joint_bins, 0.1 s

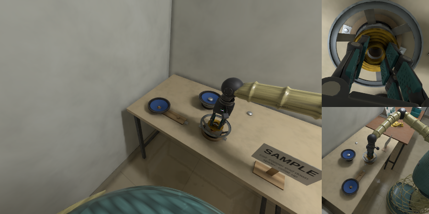R joints 100 26 75 106 96 78 -102, 680 34 94, 0 0 -100, 0 100 0, 32. Torso joints 598. Base. Camera 120 44 652, 62 39 -68, 53 -85 0

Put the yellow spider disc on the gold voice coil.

127 128 127 127 127 127 128 0 128 128 128 128
